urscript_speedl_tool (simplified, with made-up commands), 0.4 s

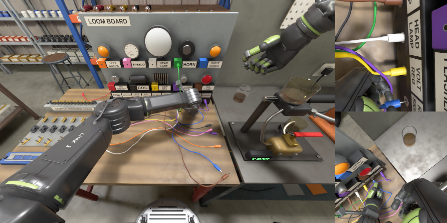R 234 184 371, -81 58 8, 55 71 45, 11, tips 18 28 106, 17 65 108, 6 44 74, -10 40 66, -21 39 60. L 166 484 508, 67 38 64, 49 -87 1, 0, tips 16 -35 106, 19 -57 109, 7 -45 62, -10 -43 55, -22 -42 50. Base. Head 0 47. Camera 532, 0 73 68, 100 0 0

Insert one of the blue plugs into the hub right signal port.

right: speedl(in_tool([0.000, -0.001, 0.000, 0.00, 0.00, 0.00]), a=5)
right: rq_move(225)
right: set_thumb([0.000, 0.000, 0.000])
right: set_index([0.000, 0.000, 0.000])
right: set_middle([0.000, 0.000, 0.000])
right: set_ring([0.000, 0.000, 0.000])
right: set_little([0.000, 0.000, 0.000])
left: speedl(in_tool([0.008, 0.003, 0.001, 0.00, 0.00, 0.00]), a=5)
left: rq_move(255)
left: set_thumb([0.000, 0.000, 0.000])
left: set_index([0.000, 0.000, 0.000])
left: set_middle([0.000, 0.000, 0.000])
left: set_ring([0.000, 0.000, 0.000])
left: set_little([0.000, 0.000, 0.000])
set_base([0.000, 0.000, 0.000])
set_head([0.00, 0.00])
